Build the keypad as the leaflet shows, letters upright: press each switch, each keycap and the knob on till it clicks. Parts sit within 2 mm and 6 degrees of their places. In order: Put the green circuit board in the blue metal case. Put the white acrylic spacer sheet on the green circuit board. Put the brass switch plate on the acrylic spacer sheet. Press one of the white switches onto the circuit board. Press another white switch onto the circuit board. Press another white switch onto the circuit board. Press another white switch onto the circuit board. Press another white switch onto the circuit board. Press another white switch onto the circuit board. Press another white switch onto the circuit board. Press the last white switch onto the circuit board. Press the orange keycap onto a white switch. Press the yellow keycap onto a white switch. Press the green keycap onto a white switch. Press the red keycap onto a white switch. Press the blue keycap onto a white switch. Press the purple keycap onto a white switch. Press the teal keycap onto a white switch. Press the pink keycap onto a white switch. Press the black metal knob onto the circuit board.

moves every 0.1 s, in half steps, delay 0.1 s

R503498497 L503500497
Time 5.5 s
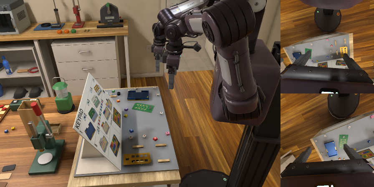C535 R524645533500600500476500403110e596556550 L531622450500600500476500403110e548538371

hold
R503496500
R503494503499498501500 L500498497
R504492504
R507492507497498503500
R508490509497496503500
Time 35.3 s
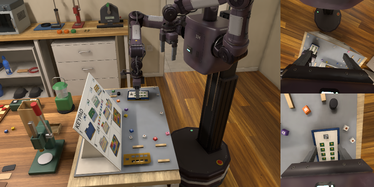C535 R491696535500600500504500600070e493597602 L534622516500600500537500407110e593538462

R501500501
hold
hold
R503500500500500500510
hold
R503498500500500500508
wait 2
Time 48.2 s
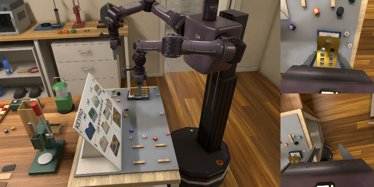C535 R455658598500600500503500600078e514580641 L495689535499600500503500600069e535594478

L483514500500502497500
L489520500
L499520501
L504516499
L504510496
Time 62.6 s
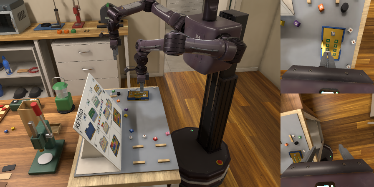C535 R455658598500600500503500600078e514580641 L498687531500600500503500600003e536589473

hold
hold
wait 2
L501510499
L501520499
L501520499
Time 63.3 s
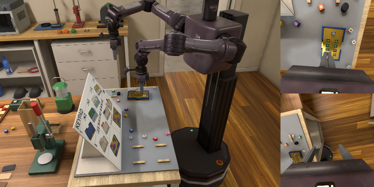C535 R455658598500600500503500600078e514580641 L498689531500600500503500600003e536591474

L501516499
L501514499
L503512500
L503510500
L501512499
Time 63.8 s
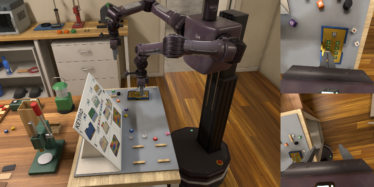C535 R455658598500600500503500600078e514580641 L498693531500600500503500600003e535593474

L503518497
L503522497
hold
hold
L501510499500500500510
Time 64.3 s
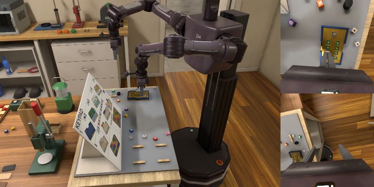C535 R455658598500600500503500600078e514580641 L498694531500600500503500600003e535593474

L501500499500500500507
hold
hold
L506498497
hold
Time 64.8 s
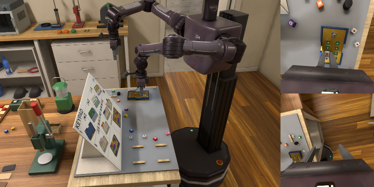C535 R454658598500600500503500600078e514580641 L498693531500600500503500600012e535593474

hold
hold
hold
hold
L504484501500502500500
L507468507500502500503
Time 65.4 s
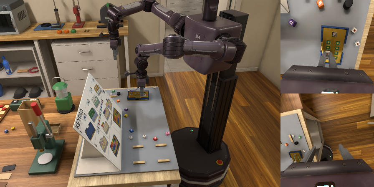C535 R455658598500600500503500600078e514580641 L498692531500600500504500600009e536592474

L521462524500508500503
L541464544500514500503
L557472567500520500500
L567484580500524500500
L569496578500524500500
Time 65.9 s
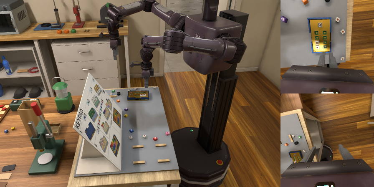C535 R455658598500600500503500600078e514580641 L509684545500600500519500598012e535588481

L560504570500522500500e497500559
L546512553500516500500
L532516536500512500500
L518514519
L507508504
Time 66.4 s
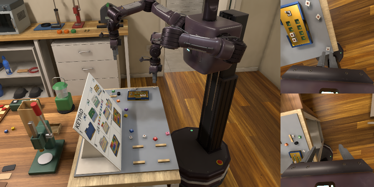C535 R455658598500600500503500600078e514580641 L520688559500600500532500595012e535589492

L503504500
hold
hold
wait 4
L503516497
L503534497e494530503
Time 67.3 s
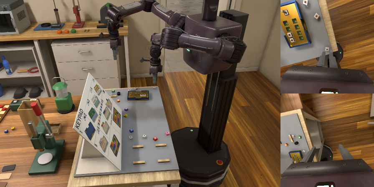C535 R455658598500600500503500600078e514580641 L520688559500600500532500595012e535590492

L504536499e493542501
L501532499e494536500
L501520499
L503510500
hold
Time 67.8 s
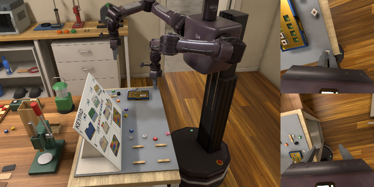C535 R454658598500600500503500600078e514580641 L520697559500600500532500595012e533598492

hold
L501498499501500501487
hold
L503498497500500500500
hold
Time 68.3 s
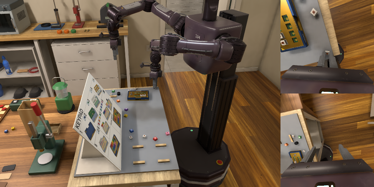C535 R455658598500600500503500600078e514580641 L520697559500600500532500595012e533598492

hold
hold
hold
hold
L501482499
L497462494500498500500
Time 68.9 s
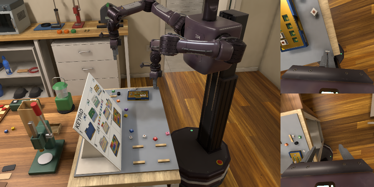C535 R455658598500600500503500600078e514580641 L520696559500600500532500595003e533597492

L482450476500494500500
L464446457500488500500
L440456436500480500500
L423470419500474500500
L423486416500474500500
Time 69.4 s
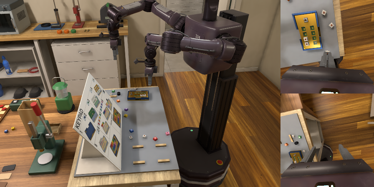C535 R455658598500600500503500600078e514580641 L507684545500600500518500598003e535590480

L431500424500478500500
L448510444499482501500
L465516461499488501500
L483514480
L497510491500498500500
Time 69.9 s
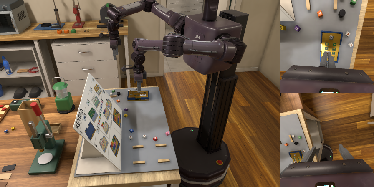C535 R455658598500600500503500600078e515580641 L493686531500600500503500600003e535592475

hold
hold
hold
L501498499
hold
hold
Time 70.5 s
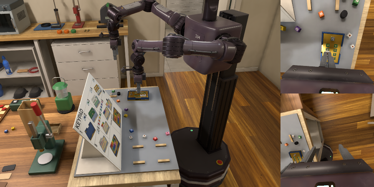C535 R455658598500600500503500600078e514580641 L493687531500600500503500600003e535593475

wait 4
L503510500
L503520500
L501520499
L503516497
L503514497
